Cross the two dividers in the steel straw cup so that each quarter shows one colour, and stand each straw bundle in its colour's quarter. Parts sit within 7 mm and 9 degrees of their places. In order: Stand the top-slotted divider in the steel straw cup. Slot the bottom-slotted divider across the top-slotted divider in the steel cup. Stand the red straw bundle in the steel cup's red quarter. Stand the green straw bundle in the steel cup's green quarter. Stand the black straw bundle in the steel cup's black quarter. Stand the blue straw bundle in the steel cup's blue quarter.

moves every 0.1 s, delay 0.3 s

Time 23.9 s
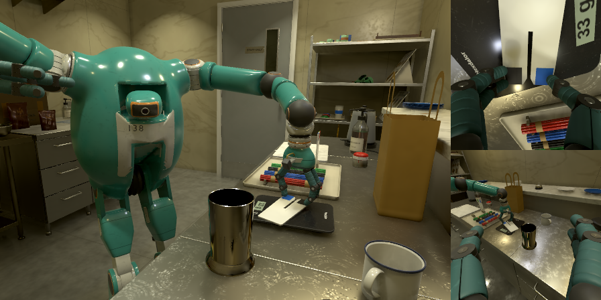C514 R434499360596516523523500403126t500425646i512574647m488574647e344455403 L555575437506599509427499568058t500540645i512465647m488465647e545499505

L516483491509514488500
L512484490509514488500
L508485488508514487500
L503486486507514486500
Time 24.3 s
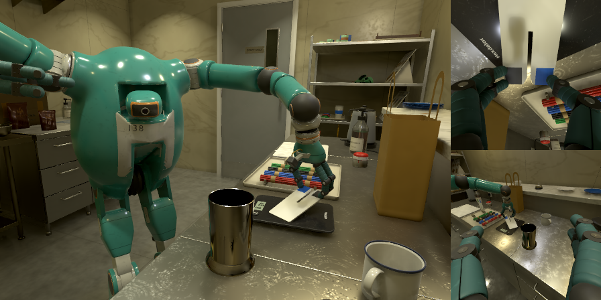C514 R434499360596516523523500403126t500425646i512574647m488574647e344455403 L564568435524595520442498581058t500540645i512465647m488465647e541495497

L499486486507514486500
L495487485506514486500
L492488485505514486500e491490487
L489488485505514486500
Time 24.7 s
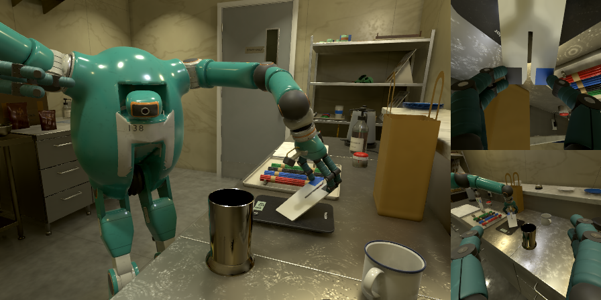C514 R434499360596516523523500403126t500425646i512574647m488574647e344455403 L568561430546586523460498591058t500540645i512465647m488465647e537492489

L488489486504514486500
L486490487503513485500
L485491489502513485500
L484492491501514485500
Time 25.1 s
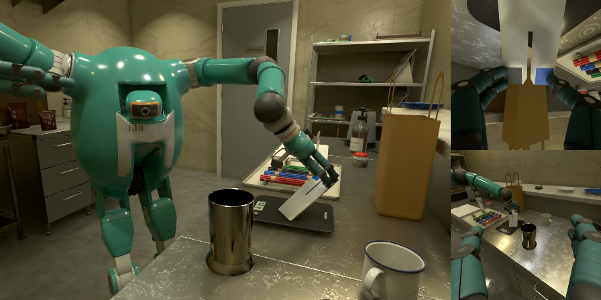C514 R434499360596516523523500403126t500425646i512574647m488574647e344455403 L564555423567572516480497598058t500540645i512465647m488465647e533488484

L483493493501514485500
L482494494500514485500
L481494496499514485500
L481495498499514485500
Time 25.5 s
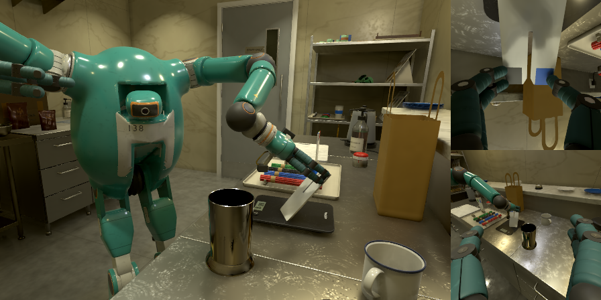C514 R434499360596516523523500403126t500425646i512574647m488574647e344455403 L558551418584554501500498600058t500540645i512465647m488465647e530486481

L481496500498513485500
L481497502497513486500e495499495
L482498504496514486500e495500495
L483499506495514486500
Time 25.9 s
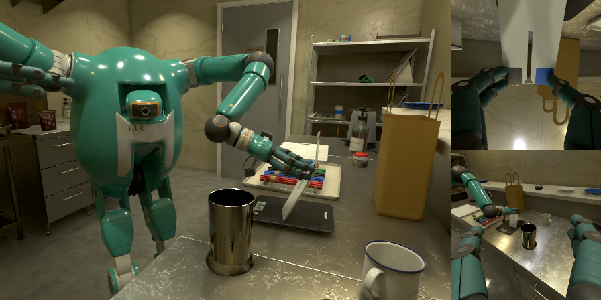C514 R434499360596516523523500403126t500425646i512574647m488574647e344455403 L550548416592534482521497598058t500540645i512465647m488465647e529485479

L483500508495513486500
L486501507495511488500
L491501505496508492500
L495501504498504496500
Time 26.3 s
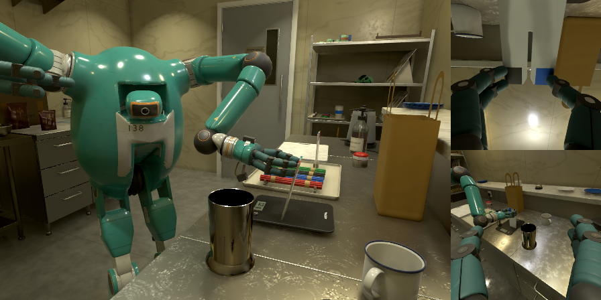C514 R434499360596516523523500403126t500425646i512574647m488574647e344455403 L542546418591512460540498592058t500540645i512465647m488465647e527485478

hold
L499501500500500499500
hold
L500500500
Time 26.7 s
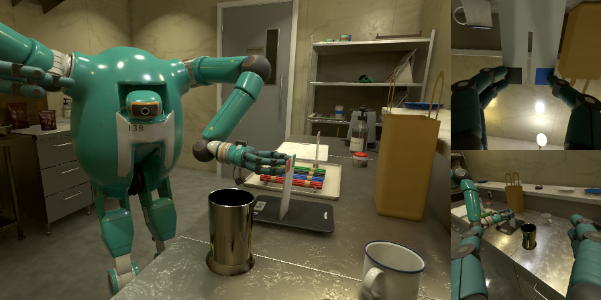C514 R434499360596516523523500403126t500425646i512574647m488574647e344455403 L538546420587501451549497587058t500540645i512465647m488465647e526488477

L501495500
L501488500
L500477500e502480503
L500467500e503471505
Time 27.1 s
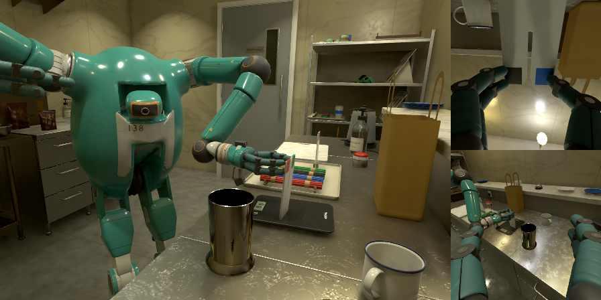C514 R434499360596516523523500403126t500425646i512574647m488574647e344455403 L538546420587501451549497587058t500540645i512465647m488465647e526488476

L498459497e502467506
L494455493500500499500e499467506
L488455486e493470501
L481459479499500499500e487476494
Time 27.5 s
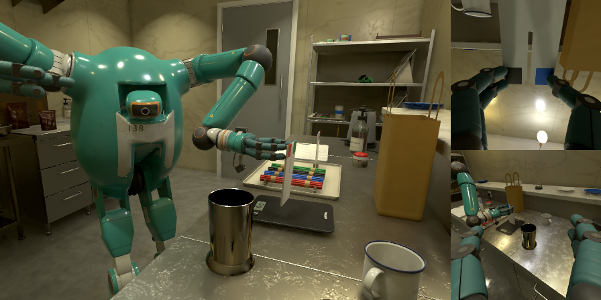C514 R434499360596516523523500403126t500425646i512574647m488574647e344455403 L538535419587501451549497587058t500540645i512465647m488465647e527480478

L475469472499500498500e481486486
L470477466499501498500e475494480
L467485463499501498500e470501477
L466494462e468508475
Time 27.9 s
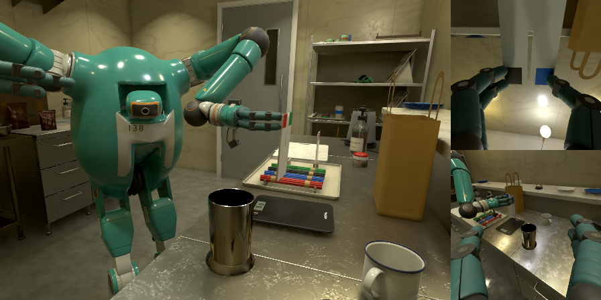C514 R434499360596516523523500403126t500425646i512574647m488574647e344455403 L532517412587499451549497587058t500540645i512465647m488465647e524467478

L466497462499500498500e466512475
L466500462e464515476
L468499464499501499500e465514480
L471500468e467513485
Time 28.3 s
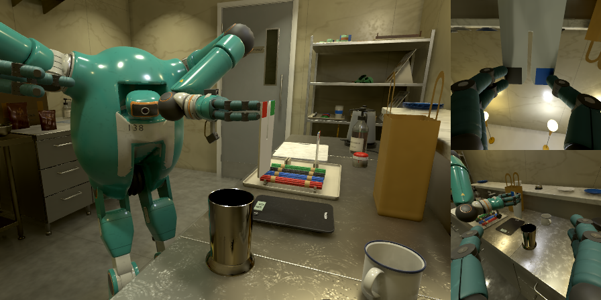C514 R434499360596516523523500403126t500425646i512574647m488574647e344455403 L518511396587497451549497587058t500540645i512465647m488465647e511467469

L478501475e473512489
L484500482e481508493
L491501489
L496500496
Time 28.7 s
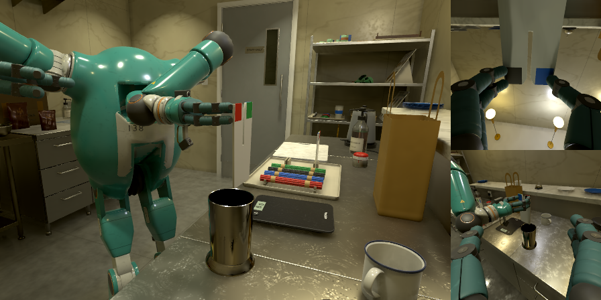C514 R434499360596516523523500403126t500425646i512574647m488574647e344455403 L504511382587495451549497587058t500540645i512465647m488465647e496474460

hold
hold
hold
L500509500
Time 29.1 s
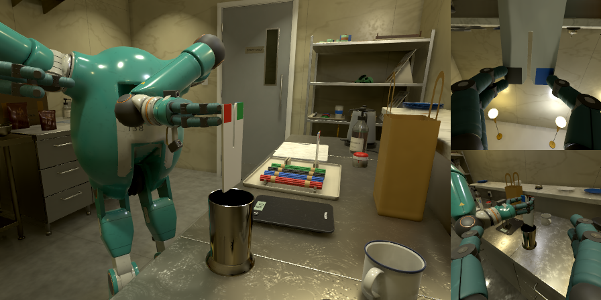C514 R434499360596516523523500403126t500425646i512574647m488574647e344455403 L501511378587495450550497587058t500540645i512465647m488465647e490476458

L499518500500501500500
L499528500
L500535500
L500543500
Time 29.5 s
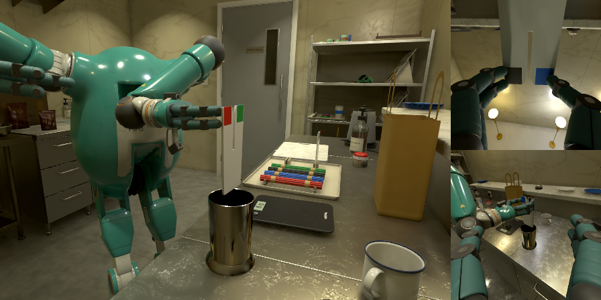C514 R434499360596516523523500403126t500425646i512574647m488574647e344455403 L501514378587495450550497587058t500540645i512465647m488465647e490477458

L500546500e489534498
L500544501e488532499
L500538501
L500529500
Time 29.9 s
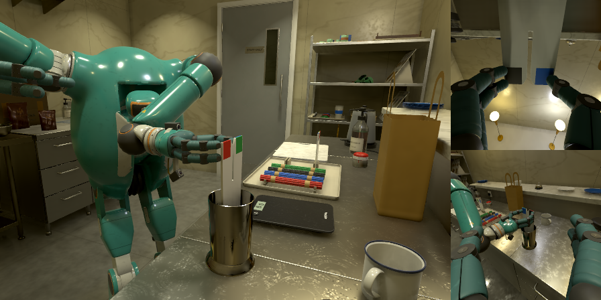C514 R434499360596516523523500403126t500425646i512574647m488574647e344455403 L500530378586495450550497586058t500540645i512465647m488465647e488489457

L500519500
L500509500
L500503500
hold
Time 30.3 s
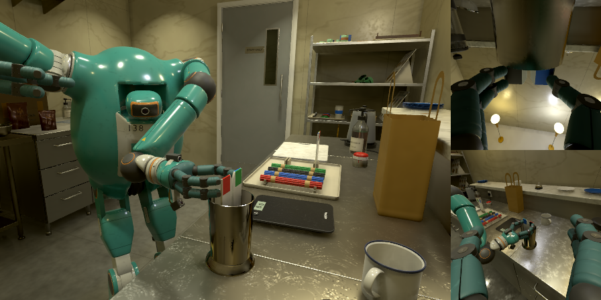C514 R434499360596516523523500403126t500425646i512574647m488574647e344455403 L500545378586495449550497586058t500540645i512465647m488465647e484501457

hold
Li500510498m500510498
Lt500491499i500506499m500506499
Lt500498500i500499500m500498500
Lt500502500i500494500m500493500
Lt500503500i500493500m500492500
Lt500504500
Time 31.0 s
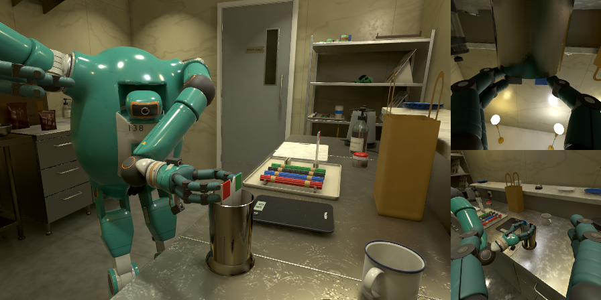C514 R434499360596516523523500403126t500425646i512574647m488574647e344455403 L500546378586495449551497586058t500540645i512465647m488465647e483504457

Lt500502500i500497500m500497500
Li500499500
L498500501
L491498505
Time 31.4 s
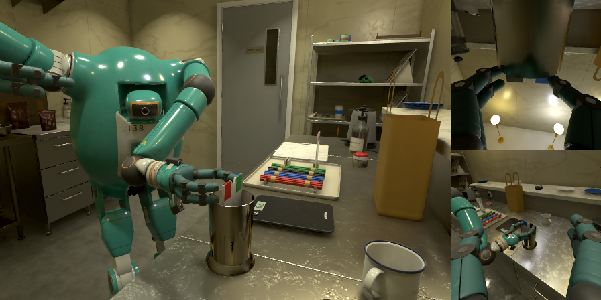C514 R434499360596516523523500403126t500425646i512574647m488574647e344455403 L500546378586495449551497586066t500542645i512459647m488458647e483503457

L482496510
L474493519
L473491527e499486497
L491490536501497501500e512481499
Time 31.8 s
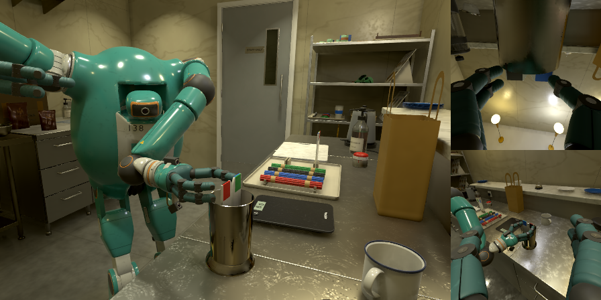C514 R434499360596516523523500403126t500425646i512574647m488574647e344455403 L498546380586495449551497586068t500543645i512458647m488458647e483503457

L514491542502494502500t500496500i500504500m500504500e518471501
L532492541502491504500t500488500i500512500m500512500e520464502
L540493537502488506500t500488500i500512500e523467505
L543496535503485509500t500488500i500512500m500512500e526471508
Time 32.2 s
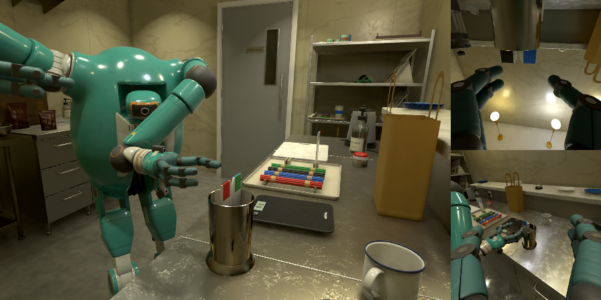C514 R434499360596516523523500403126t500425646i512574647m488574647e344455403 L491542393587497451549497587068t500543645i512458647m488458647e485497456

L544494534503484510500t500488500i500512500m500513500e522468509
L543494534503483510500t500496499i500503499m500504499e517465510
L542496534502483510500t500498500i500503500m500503500e513465511
L541495534501483511500t500498499i500502499m500503499e517468514
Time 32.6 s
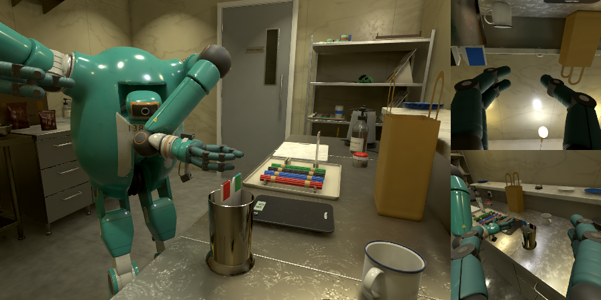C514 R434499360596516523523500403126t500425646i512574647m488574647e344455403 L508540409594507467534497594041t500529646i512471647m488471647e495483458

L540495534501483511500t500492499i500507499m500507499e528476519
L539495535500483511500t500499500i500501500m500501500e535484523
L538495535499483511500t500496499i500503499m500504499e536486527
L537494535499484510500t500501501i500500501m500500501e533487529
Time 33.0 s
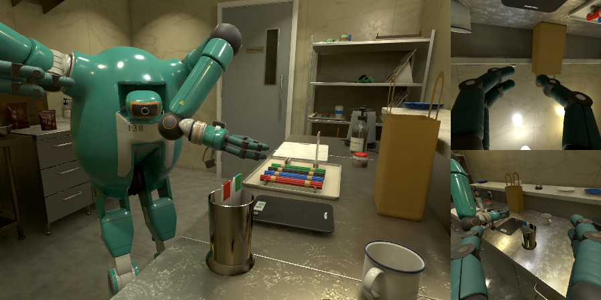C514 R434499360596516523523500403126t500425646i512574647m488574647e344455403 L527538424597523490510498599031t500524645i512476646m488476647e502468463

L536495535499484510500t500497500i500502500m500503500e532488531
L535496536498484510500t500493498i500505499m500506498e531490533
L534495537497484510500t500501500i500500501m500499500e529490536
L533494538496483510500t500503501i500499501e526490538
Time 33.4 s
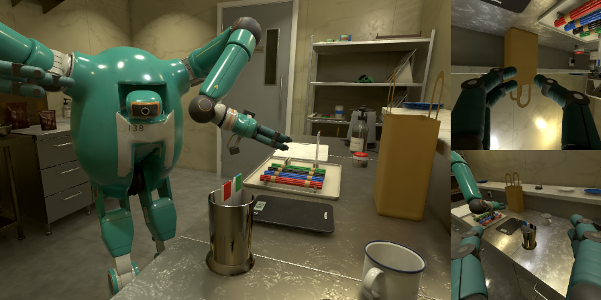C514 R434499360596516523523500403126t500425646i512574647m488574647e344455403 L544536440592538514486498599025t500521645i512479646m488480646e517461475

L531495538496484510500e525494540
L530496538496484509500e526499542
L529496539495484509500e523499543
L528496540494484508500e518498543
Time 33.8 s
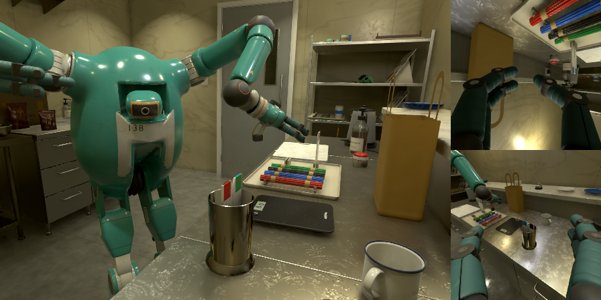C514 R434499360596516523523500403126t500425646i512574647m488574647e344455403 L558534457579552533462499593024t500521645i512480647m488480646e530457490

L527493540493484508500e514496544
L526494541493484508500e511498544
L525497542494484507500e509500543
L525494541493484506500
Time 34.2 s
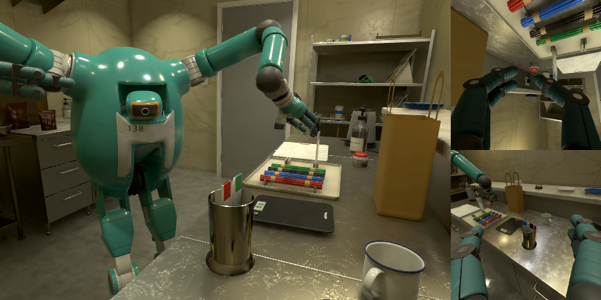C514 R434499360596516523523500403126t500425646i512574647m488574647e344455403 L570532474562565545441500581025t500522645i512479647m488479646e540456509

L523497543492484507500
L523496544491484506500
L522496545492485505500
L519499548493486504500
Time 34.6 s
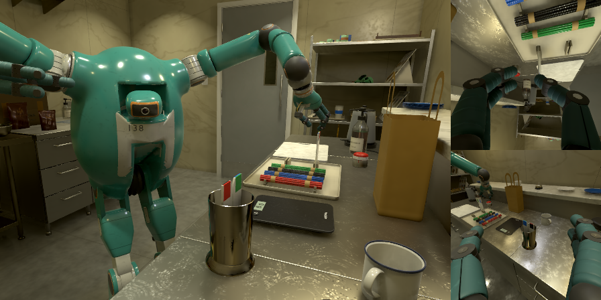C514 R434499360596516523523500403126t500425646i512574647m488574647e344455403 L581531492542576550423500564025t500522645i512479647m488479646e544456528

L516502550493488503500
L517506546495491502500
L517510539497495501500
L513513526
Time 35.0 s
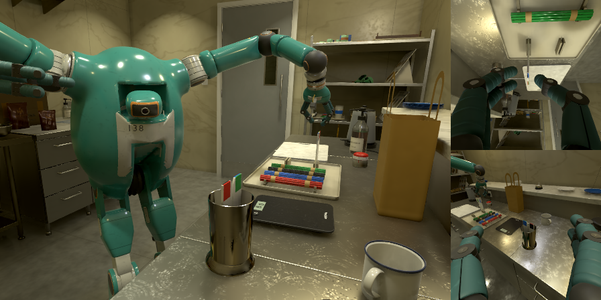C514 R434499360596516523523500403126t500425646i512574647m488574647e344455403 L589530513524584548411500546025t500522645i512479647m488479646e545458547

L508513514500499500500
L504508505
hold
L500500500
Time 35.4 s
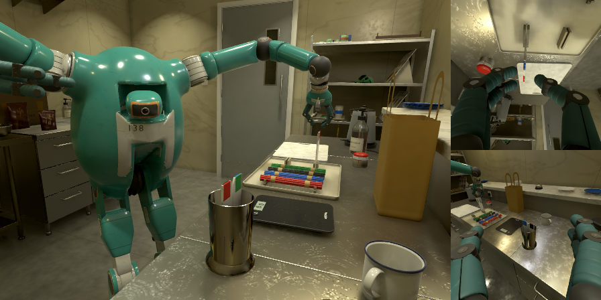C514 R434499360596516523523500403126t500425646i512574647m488574647e344455403 L596535527520587546408500539025t500522645i512479647m488479646e543462559

hold
L500501500t500496500i500505500m500504500
L501508501501500500500t500495500m500505500
L502517502
L503522504t500497499i500503499
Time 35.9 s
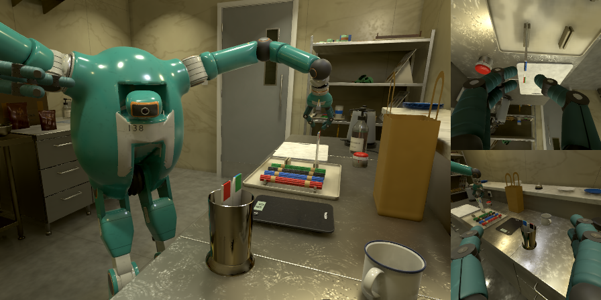C514 R434499360596516523523500403126t500425646i512574647m488574647e344455403 L596536528520587546408500539025t500521645i512480647m488479646e544462559

L503523505t500499500i500501500
L502519504501500500500m500501500
L501514503
L501508502
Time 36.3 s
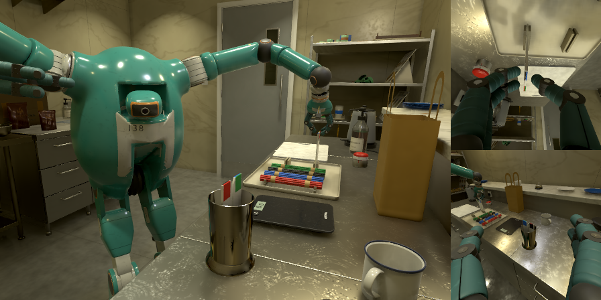C514 R434499360596516523523500403126t500425646i512574647m488574647e344455403 L597544529519586547408499539015t500516645i512485646m488484646e545464558

L500504502
L500502500
hold
hold
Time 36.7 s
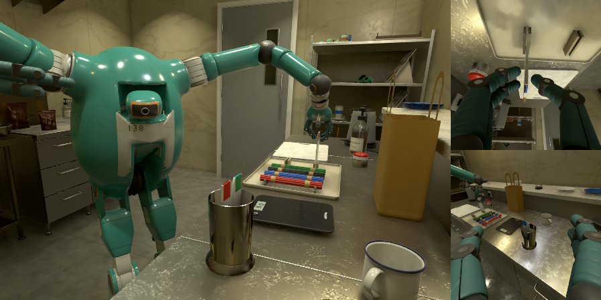C514 R434499360596516523523500403126t500425646i512574647m488574647e344455403 L598549531520586548408499539015t500516645i512484647m488484646e545465556

Lt500496500i500505500m500504500
hold
Lt500495500i500506500m500505500
Lt500495500i500506500m500505500
Lt500495500i500506500m500505500
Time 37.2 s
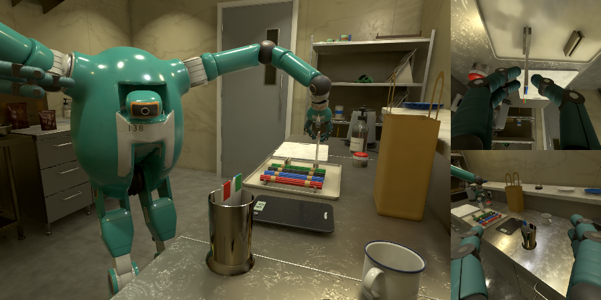C514 R434499360596516523523500403126t500425646i512574647m488574647e344455403 L598549531520586548408499539013t500516645i512485647m488485646e546466556

Lt500495500i500506500m500505500
Lt500501500i500501499m500502500
Lt500495497i500505497m500503498
Lt500490495i500508496m500506497
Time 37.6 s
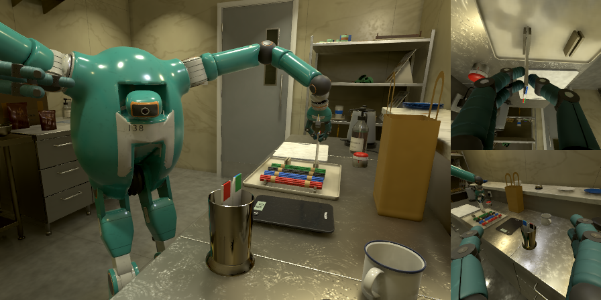C514 R434499360596516523523500403126t500425646i512574647m488574647e344455403 L598549531520586548408499539002t500510646i512492647m488491647e546466556

Lt500486493i500511495m500509495
Lt500487494m500509496
hold
hold
L500491500
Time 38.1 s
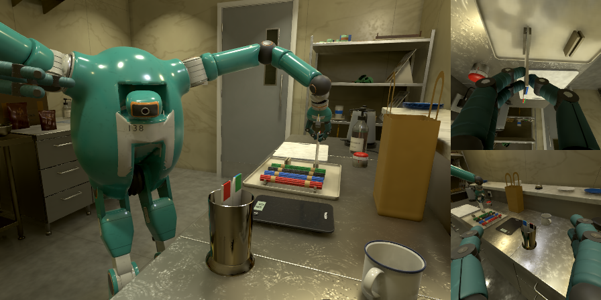C514 R434499360596516523523500403126t500425646i512574647m488574647e344455403 L598549531520586548408499539000t500509645i512493647m488492646e546466556

L500481501
L499469500
L499460499500501500500
L498452495500503500500
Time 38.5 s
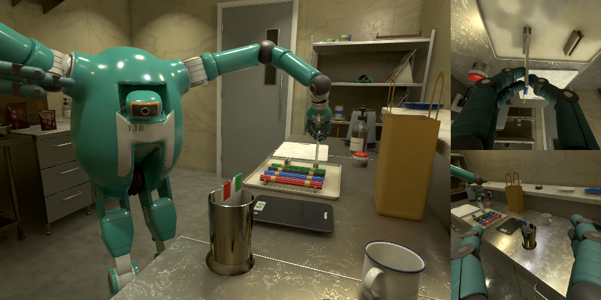C514 R434499360596516523523500403126t500425646i512574647m488574647e344455403 L598548531520586548408499539000t500509645i512493647m488493646e545465557

L496449491500505500500
L494450483500508500500
L493454475500511500500e497488494
L490460466500514499500e498485488
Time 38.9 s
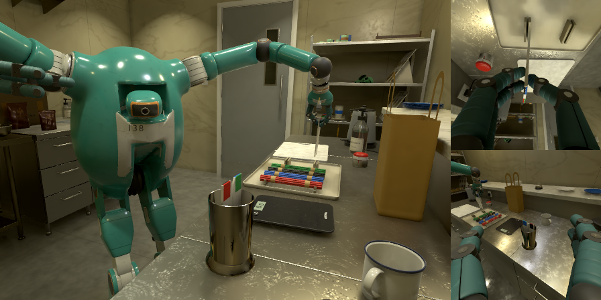C514 R434499360596516523523500403126t500425646i512574647m488574647e344455403 L597531530521586547409500541000t500509645i512493647m488492646e543462561

L487467461500515499500
L485475456500515500500
L485481453500516500500
L483487451500516499500
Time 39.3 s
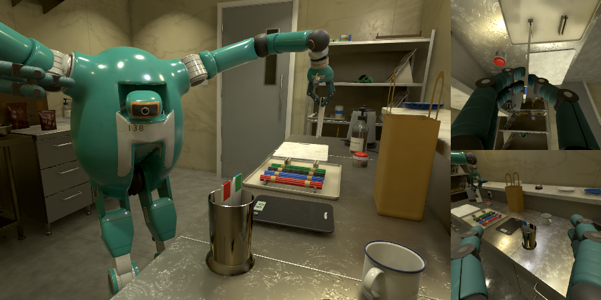C514 R434499360596516523523500403126t500425646i512574647m488574647e344455403 L594511519528586542416501555000t500509645i512493647m488492646e541457560

L482491450500516499500
L481495450500516500500
L480498451499516500500e498489473
L478499451499516500500
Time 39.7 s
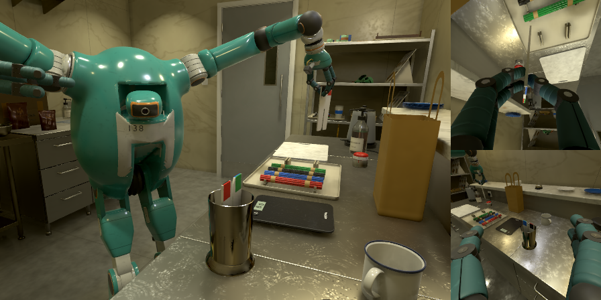C514 R434499360596516523523500403126t500425646i512574647m488574647e344455403 L587503499538586534432501573000t500509645i512493647m488492646e542452550

L477499452499516500500
L476501453499516500500
L475500453499516500500
L474499454499516500500e494494471
